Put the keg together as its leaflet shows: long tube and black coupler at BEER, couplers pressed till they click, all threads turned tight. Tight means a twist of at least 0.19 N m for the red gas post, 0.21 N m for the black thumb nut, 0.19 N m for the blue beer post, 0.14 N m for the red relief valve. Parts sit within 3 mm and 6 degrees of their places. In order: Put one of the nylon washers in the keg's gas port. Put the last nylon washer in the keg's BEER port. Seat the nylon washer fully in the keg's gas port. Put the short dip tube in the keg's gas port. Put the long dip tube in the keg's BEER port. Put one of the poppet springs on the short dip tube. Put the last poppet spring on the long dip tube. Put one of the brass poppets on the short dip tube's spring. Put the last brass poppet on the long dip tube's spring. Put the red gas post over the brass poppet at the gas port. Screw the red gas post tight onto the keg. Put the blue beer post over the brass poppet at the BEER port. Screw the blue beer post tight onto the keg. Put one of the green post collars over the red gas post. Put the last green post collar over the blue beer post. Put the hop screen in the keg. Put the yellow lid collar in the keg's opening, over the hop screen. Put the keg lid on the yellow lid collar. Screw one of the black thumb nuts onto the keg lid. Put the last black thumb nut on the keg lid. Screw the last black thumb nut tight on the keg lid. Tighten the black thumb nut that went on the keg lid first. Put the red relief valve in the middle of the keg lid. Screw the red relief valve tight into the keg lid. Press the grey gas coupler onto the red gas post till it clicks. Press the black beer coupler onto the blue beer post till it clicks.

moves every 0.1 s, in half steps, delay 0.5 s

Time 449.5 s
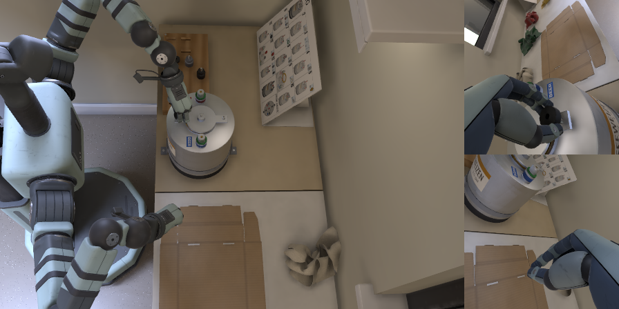C566 R483804333500600500574500567000t513537604i514546605m505537557r492535550e429775267 L487806416503600499447503585020t513479604i520447606m505447605r492463546e426748488

L496502503497500505500
L496506503496500509500
hold
L498502502498500502500
Lt502485496m500503499
hold
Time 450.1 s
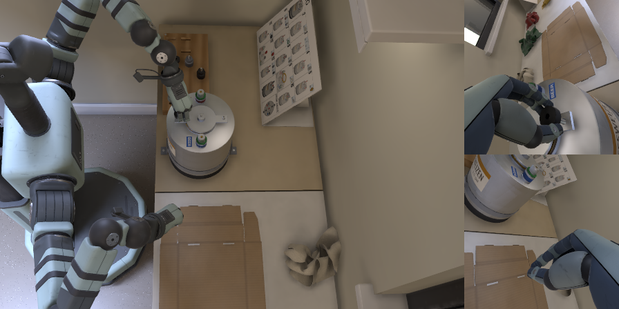C566 R482804333500600500574500567000t513537604i514546605m505537557r492535550e429775267 L487806416502600498447503585020t513479604i520447606m505447605r492463546e426748489

hold
hold
L498500500
L498502500
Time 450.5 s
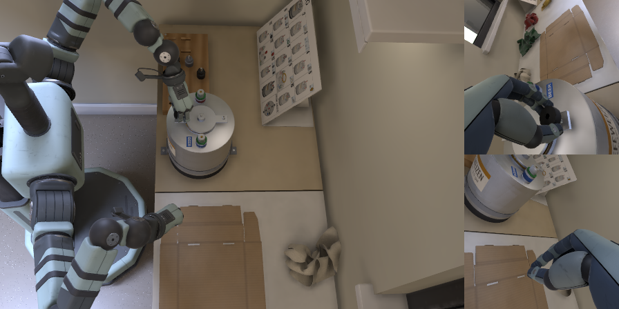C566 R483804333500600500574500567000t513537604i514546605m505537557r492535550e429775267 L487807416498600496447502585020t513479604i520447606m505447605r492463546e427749489

L498504500
hold
L496502501
L496504501
L498504500
L498504500
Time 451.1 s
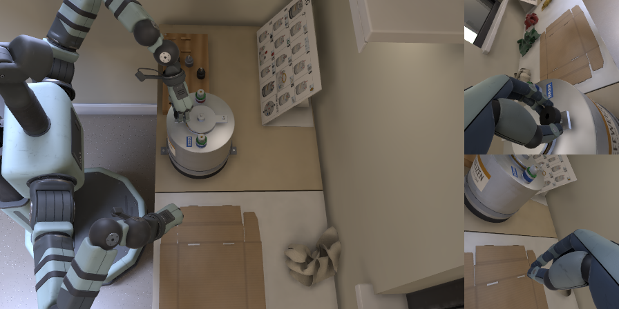C566 R482804333500600500574500567000t513537604i514546605m505537557r492535550e429775267 L487807416498600496447502585020t513479604i520447606m505446605r492463546e427749489

L498502500
L498502500
L498502500
L498504500
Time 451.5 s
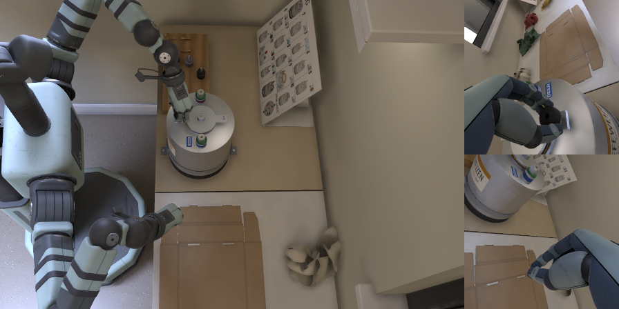C566 R482804333500600500574500567000t513537604i514546605m505537557r492535550e429775267 L487808416498600496447502585020t513479604i520447606m505446605r492463546e427750489

hold
L498500498t501486496i498510496
hold
hold
